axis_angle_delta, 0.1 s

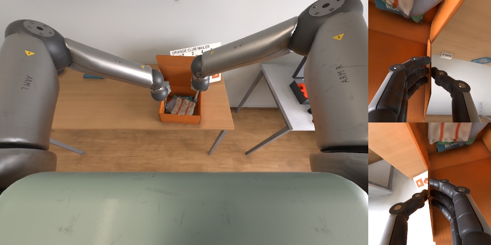R 672 -95 1095, 66 -13 -74, 25 97 5, 0, tips 0 -8 144, 23 8 146, 0 8 146, -23 8 146. L 687 134 1072, 78 10 -61, -18 98 -7, 0, tips 0 8 143, 23 -7 145, 0 -8 146, -23 -9 146. Base. Head 0 60. Camera 122 0 1622, 49 0 -87, 0 -100 0

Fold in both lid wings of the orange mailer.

right position: 0.7 0.1 -0.1; rotation: 0.05 -0.96 0.27 0.1; thumb: 0.0 1.2 -0.6; index: 0.0 -0.5 -0.2; middle: 0.0 -0.4 -0.2; ring: 0.0 -0.7 -0.3
left position: 0.7 0.0 0.0; rotation: -0.84 -0.25 0.47 0.2; thumb: 0.0 -1.1 -0.5; index: 0.0 0.2 0.0; middle: 0.0 0.6 -0.3; ring: 0.0 0.7 -0.3
base: -0.6 0.0 0.0
